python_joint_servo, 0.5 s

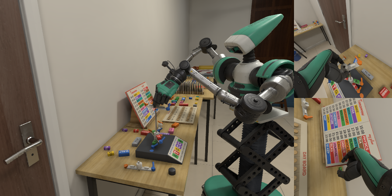R joints 8 130 -31 115 -89 9 -174, 463 -492 136, 11 -32 -94, 95 30 1, 16, tips 15 25 124, 16 69 125, 6 43 74, -10 40 66, -21 39 59. L joints 78 28 -51 96 32 -97 94, 639 105 254, 29 -33 -90, -75 -67 0, 12, tips 16 -27 124, 15 -63 125, 7 -45 63, -10 -43 56, -22 -42 51. Torso joints 213. Base. Camera 854 969 519, -18 -95 -25, -98 20 -4
right.servo_j([0.132, 2.275, -0.544, 2.000, -1.546, 0.165, -3.030])
right.gripper.move(0.016)
right.move_thumb(0.015, 0.025, 0.124)
right.move_index(0.016, 0.069, 0.125)
right.move_middle(0.006, 0.043, 0.074)
right.move_ring(-0.010, 0.040, 0.066)
right.move_little(-0.021, 0.039, 0.059)
left.servo_j([1.366, 0.491, -0.888, 1.680, 0.552, -1.699, 1.642])
left.gripper.move(0.012)
left.move_thumb(0.016, -0.027, 0.124)
left.move_index(0.015, -0.063, 0.125)
left.move_middle(0.007, -0.045, 0.063)
left.move_ring(-0.010, -0.043, 0.056)
left.move_little(-0.022, -0.042, 0.051)
torso.move(0.213)
base.move(0.000, 0.000, 0.000)

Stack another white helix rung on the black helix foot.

right.servo_j([0.135, 2.271, -0.544, 1.999, -1.538, 0.168, -3.041])
right.gripper.move(0.017)
right.move_thumb(0.016, 0.025, 0.124)
right.move_index(0.015, 0.068, 0.125)
right.move_middle(0.006, 0.044, 0.074)
right.move_ring(-0.010, 0.040, 0.065)
right.move_little(-0.022, 0.039, 0.059)
left.servo_j([1.367, 0.468, -0.895, 1.663, 0.553, -1.678, 1.622])
left.gripper.move(0.000)
left.move_thumb(0.017, -0.038, 0.121)
left.move_index(0.017, -0.053, 0.122)
left.move_ring(-0.010, -0.044, 0.055)
left.move_little(-0.021, -0.041, 0.051)
